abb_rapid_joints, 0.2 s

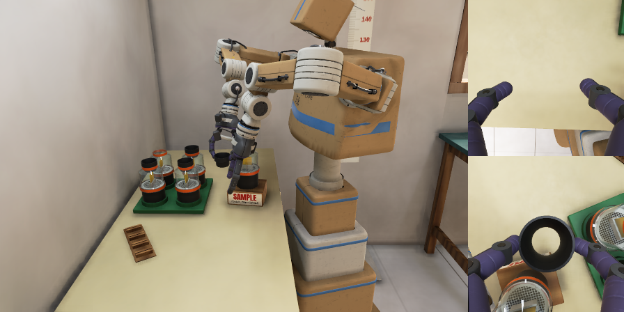R joints 107 11 -103 108 -60 -6 -131, 396 -17 984, 26 31 -91, 76 -65 0, 51, tips 0 -34 146, 0 34 146. L joints 114 37 -107 121 -71 -4 -106, 414 222 998, 32 -8 -95, -17 -98 3, 74, tips 0 45 146, 0 -45 147. Torso joints 521. Base. Camera 566 1092 1431, -17 -91 -37, -98 20 -4
T_ROB_R: MoveAbsJ [106.7,10.6,-102.7,108.1,-60.0,-6.3,-131.2], vmax, fine, tool0;
T_ROB_R: g_MoveTo 51.4;
T_ROB_R: Set_thumb [0.0,-33.7,145.6];
T_ROB_R: Set_index [0.0,34.3,146.2];
T_ROB_L: MoveAbsJ [113.8,37.2,-107.3,121.0,-70.8,-4.1,-106.5], vmax, fine, tool0;
T_ROB_L: g_MoveTo 73.9;
T_ROB_L: Set_thumb [0.0,45.4,146.1];
T_ROB_L: Set_index [0.0,-45.0,146.7];
Set_torso [521.4];
Set_base [0.0,0.0,0.0];

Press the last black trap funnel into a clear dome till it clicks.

T_ROB_R: MoveAbsJ [108.6,15.8,-103.1,105.9,-61.3,-3.9,-132.2], vmax, fine, tool0;
T_ROB_R: g_MoveTo 36.5;
T_ROB_R: Set_thumb [0.0,-5.2,136.7];
T_ROB_R: Set_index [0.0,-6.8,130.3];
T_ROB_L: MoveAbsJ [118.5,42.6,-112.2,125.1,-71.2,-2.5,-103.4], vmax, fine, tool0;
T_ROB_L: g_MoveTo 73.8;
T_ROB_L: Set_index [0.0,-45.5,147.0];
